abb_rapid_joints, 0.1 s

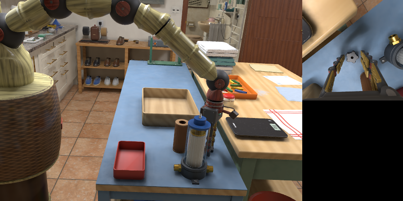R joints 19 60 21 48 0 50 -149, 762 -250 25, 0 -1 -100, -76 -65 0, 58. Torso joints 302. Base. Camera 241 -1096 597, 28 88 -37, 96 -28 5
MoveAbsJ [18.8,59.7,21.5,48.5,-0.4,49.7,-149.5], vmax, fine, tool0;
g_MoveTo 58.1;
Set_torso [301.7];
Set_base [0.0,0.0,0.0];

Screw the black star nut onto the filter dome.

g_MoveTo 30.4;
